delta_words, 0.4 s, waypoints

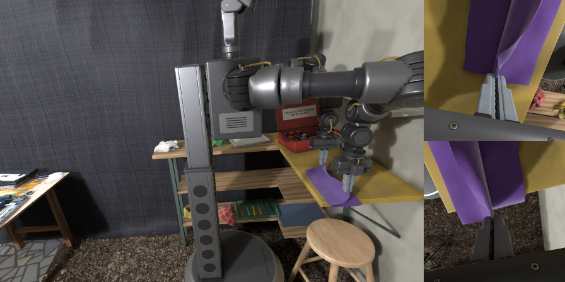R 456 485 682, 0 100 0, 100 0 -3, 3. L 464 484 894, -1 100 1, -100 -1 3, 2. Base. Camera 548, -3 36 93, 100 8 0

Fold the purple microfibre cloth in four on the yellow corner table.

R right 16 down 26 away 1 ccw 2 close 1 L right 19 down 26 ccw 2 tipright 1 open 1 B500500500
